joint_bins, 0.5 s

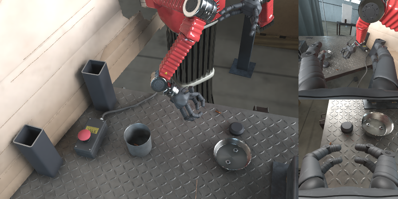R joints 110 -11 140 111 120 82 118, 525 -285 95, 55 53 -65, 70 -71 2, 29, tips 18 -23 130, 18 23 131, -18 23 131, -18 -23 131. L joints 24 17 -18 143 -119 66 -88, 382 -20 362, 37 -92 -7, -92 -38 11, 126, tips 18 74 147, 18 -74 147, -18 -74 147, -18 74 147. Torso joints 553. Camera 1208 -776 1199, -60 23 -77, 46 88 -10

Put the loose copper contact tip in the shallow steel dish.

110 113 149 107 125 134 109 59 128 128 128 128 128 128 128 128 128 128 128 128 128 128 128 128 128 128 128 255 128 128 128 128 128 128 128 128 128 128 128 128 128
